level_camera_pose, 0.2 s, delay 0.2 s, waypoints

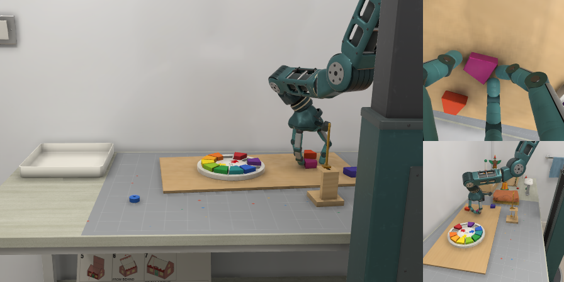R 273 464 1437, 0 100 0, -100 0 5, 35, tips 0 -54 153, 10 6 153, -10 6 152. Base. Camera 497, 0 28 96, 100 -1 0
R568616609500600500400500505035t500500500i500500500m500500500 B500500500

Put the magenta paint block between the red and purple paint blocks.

R568616609500600500400500505013t500519499m500500501
